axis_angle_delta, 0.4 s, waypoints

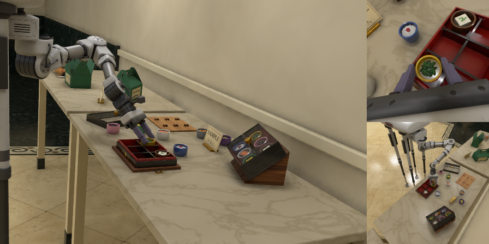R 626 -245 54, 49 -51 -71, -72 -69 0, 55. Base. Camera -15 -1669 543, 47 85 -25, 88 -46 11

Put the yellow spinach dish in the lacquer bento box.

position: 0.1 0.1 -0.1; rotation: 0.54 0.73 0.42 0.2; gripper: 7.0
base: 0.0 0.0 0.0
